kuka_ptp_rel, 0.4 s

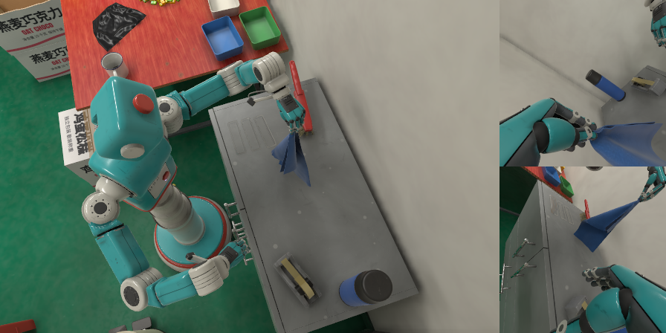R joints 72 35 -38 92 90 -96 -31, 375 -92 977, 0 0 -100, 17 99 0, 63, tips 10 -8 81, 14 69 82, 3 70 83, -8 70 80, -19 69 68. L joints 86 63 -31 94 90 -84 -1, 388 233 1118, 30 -17 -94, -82 47 -34, 0, tips 9 -27 83, 15 -32 82, 3 -31 84, -8 -29 80, -18 -30 72. Torso joints 312. Camera 523 -181 1908, -22 33 -92, 89 46 -5

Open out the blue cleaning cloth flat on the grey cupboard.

; hold
